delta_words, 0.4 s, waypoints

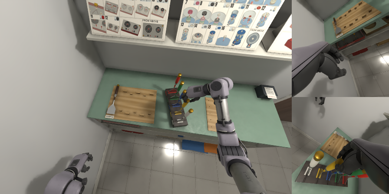R 276 670 299, 0 100 0, -99 0 14, 17, tips 15 31 124, 22 63 125, 5 64 125, -11 41 60, -27 38 55. L -339 779 -64, 3 98 -21, 7 -21 -98, 26, tips 15 -26 124, 22 -68 126, 5 -68 126, -11 -40 66, -27 -38 59. Base. Camera 993, 0 90 44, 100 0 0

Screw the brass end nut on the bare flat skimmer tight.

R near 2 tipaway 0 open 4t500498500i500502500m500501500r500500499l500500500 L right 0 open 1t500500500i500500500m500500500r500500500l500500499
